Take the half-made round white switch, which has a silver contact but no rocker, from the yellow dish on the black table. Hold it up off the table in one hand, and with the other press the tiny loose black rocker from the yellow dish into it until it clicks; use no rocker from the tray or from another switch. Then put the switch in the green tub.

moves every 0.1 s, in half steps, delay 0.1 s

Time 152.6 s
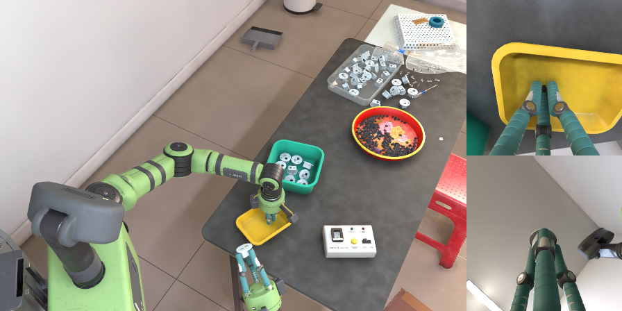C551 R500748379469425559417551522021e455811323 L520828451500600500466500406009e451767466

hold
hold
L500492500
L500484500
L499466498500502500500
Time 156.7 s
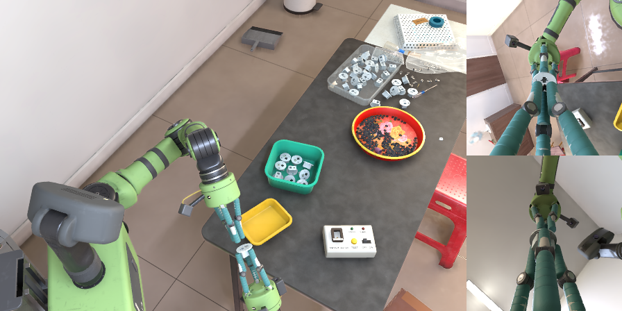C551 R500748379469425559417551522021e455811323 L496739386530575441420554527008e458744467

hold
L501502497
L502506495
L504510492
L504516488
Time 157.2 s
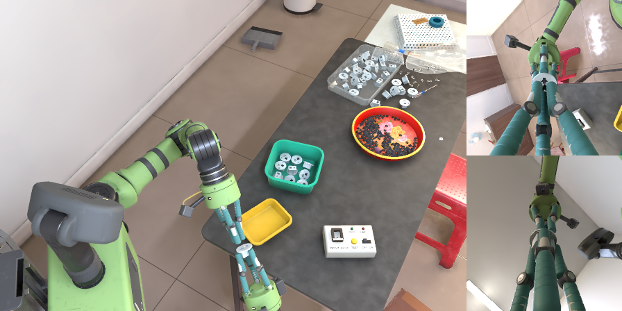C551 R500748379469425559417551522021e455811323 L496740385530575441420554527008e459744467

L506516487
L506516487
L505512490501502502500
L504510492
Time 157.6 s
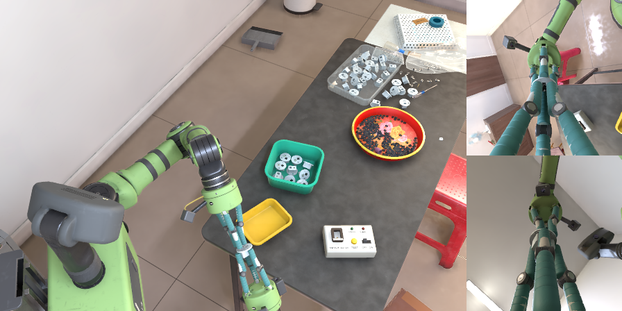C551 R500748379469425559417551522021e455811323 L497742383530575441420554527008e459745466

L502508495
L501506497500500500500
L501506497
hold
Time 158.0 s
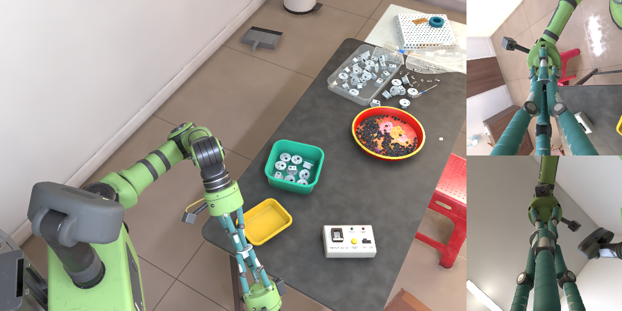C551 R500749379469425559417551522021e455811323 L497743383530575441420553528008e460746466

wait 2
L502504499
hold
L503504501
hold
L504504500
hold
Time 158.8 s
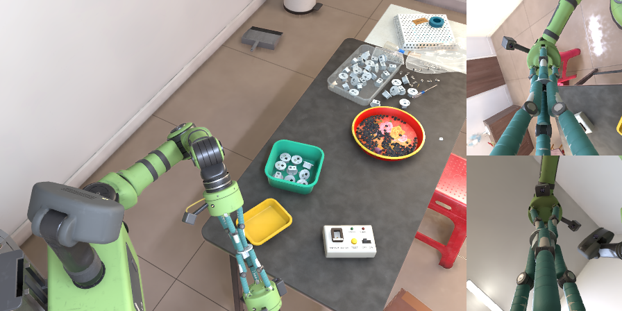C551 R501749379469425559417551522021e455811323 L497743383530575441420554528008e460746466

L504502500
L503502501
L503502501
hold
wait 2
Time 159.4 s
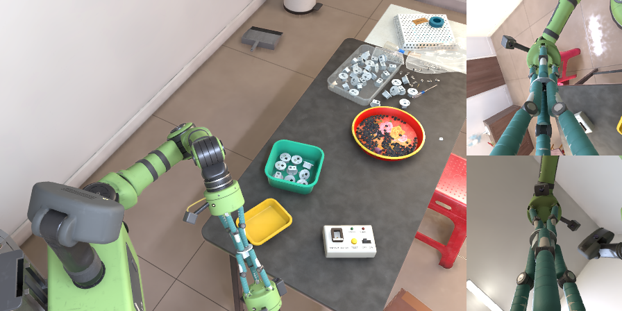C551 R500749379469425559417551522021e455811323 L498743383530575441420554528008e460746466

hold
L499502498
hold
L497502497
hold
L497502497
L496502495
hold
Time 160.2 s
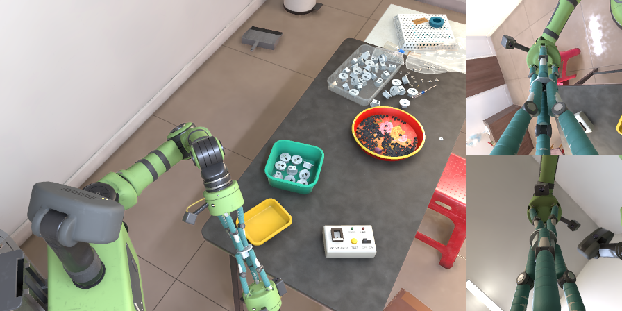C551 R500749379469425559417551522021e455811323 L497743383530575441420554527008e460746466

hold
hold
L499502496
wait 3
L501502497
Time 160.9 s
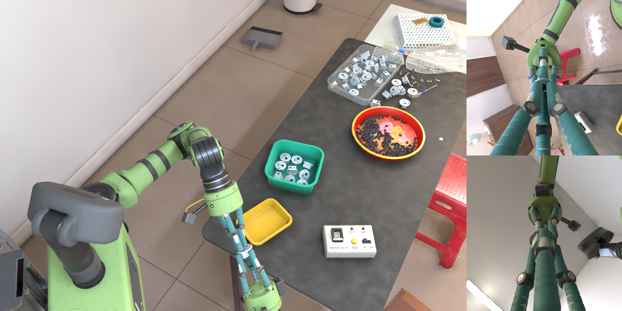C551 R500749379469425559417551522021e455811323 L497743383530575441420554527008e460746466

L502502499
hold
L502502499
L504502499
L504502500
hold
L504504500
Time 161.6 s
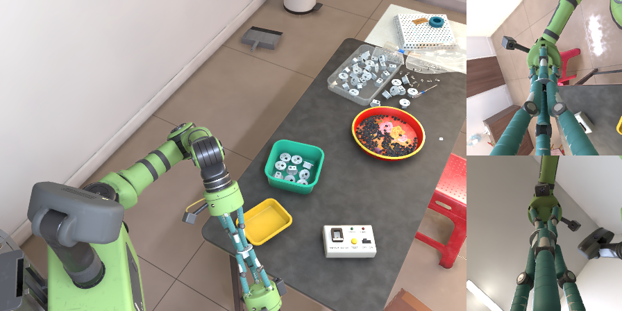C551 R501749379469425559417551522021e455811323 L497743383530575441420554528008e460746466

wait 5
L499502498
L497502499
hold
L497504499
